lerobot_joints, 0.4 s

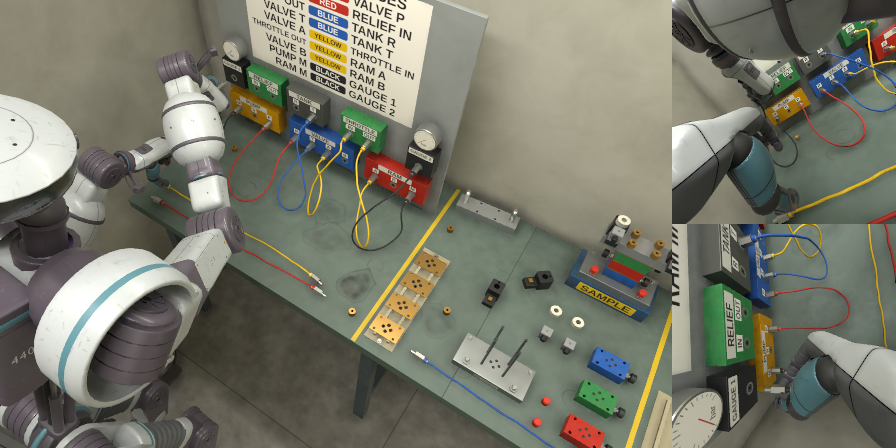R joints 67 -21 -41 73 0 -95 173, 800 338 1023, 69 55 -46, -9 -57 -82, 1, tips 21 42 153, 24 72 155, 9 55 79. L joints 7 16 9 140 12 -70 9, 539 299 925, 35 2 -94, -94 -5 -35, 45, tips 20 -13 151, 21 -103 153, 9 -54 93. Torso joints 501. Base. Camera -68 -651 2067, 50 32 -80, 56 -83 2
{"right_j1.pos": 66.8, "right_j2.pos": -21.1, "right_j3.pos": -41.3, "right_j4.pos": 72.6, "right_j5.pos": 0.0, "right_j6.pos": -95.0, "right_j7.pos": 172.9, "right_grip.pos": 1, "right_thumb_x.pos": 20.6, "right_thumb_y.pos": 41.9, "right_thumb_z.pos": 152.9, "right_index_x.pos": 24.1, "right_index_y.pos": 71.7, "right_index_z.pos": 154.8, "right_middle_x.pos": 8.9, "right_middle_y.pos": 55.4, "right_middle_z.pos": 78.7, "left_j1.pos": 7.0, "left_j2.pos": 15.9, "left_j3.pos": 9.3, "left_j4.pos": 140.0, "left_j5.pos": 12.2, "left_j6.pos": -70.5, "left_j7.pos": 9.2, "left_grip.pos": 38, "left_thumb_x.pos": 19.6, "left_thumb_y.pos": -13.2, "left_thumb_z.pos": 151.4, "left_index_x.pos": 21.1, "left_index_y.pos": -102.6, "left_index_z.pos": 152.6, "left_middle_x.pos": 8.6, "left_middle_y.pos": -54.3, "left_middle_z.pos": 92.8, "t1.pos": 501.2, "forward.pos": 0.0, "left.pos": 0.0, "turn_left.pos": 0.0}

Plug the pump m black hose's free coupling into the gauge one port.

{"right_j1.pos": 69.0, "right_j2.pos": -21.0, "right_j3.pos": -40.9, "right_j4.pos": 68.6, "right_j5.pos": 1.3, "right_j6.pos": -92.2, "right_j7.pos": 172.8, "right_grip.pos": 0, "right_thumb_x.pos": 23.6, "right_thumb_y.pos": 64.8, "right_thumb_z.pos": 145.0, "right_index_x.pos": 27.8, "right_index_y.pos": 49.3, "right_index_z.pos": 146.1, "right_middle_x.pos": 8.9, "right_middle_y.pos": 55.4, "right_middle_z.pos": 78.6, "left_j1.pos": 7.1, "left_j2.pos": 16.0, "left_j3.pos": 9.4, "left_j4.pos": 140.2, "left_j5.pos": 12.4, "left_j6.pos": -70.5, "left_j7.pos": 9.2, "left_grip.pos": 38, "left_thumb_x.pos": 19.4, "left_thumb_y.pos": -13.3, "left_thumb_z.pos": 151.5, "left_index_x.pos": 21.0, "left_index_y.pos": -102.5, "left_index_z.pos": 152.6, "left_middle_x.pos": 8.6, "left_middle_y.pos": -54.3, "left_middle_z.pos": 92.9, "t1.pos": 500.4, "forward.pos": 0.0, "left.pos": 0.1, "turn_left.pos": 0.0}
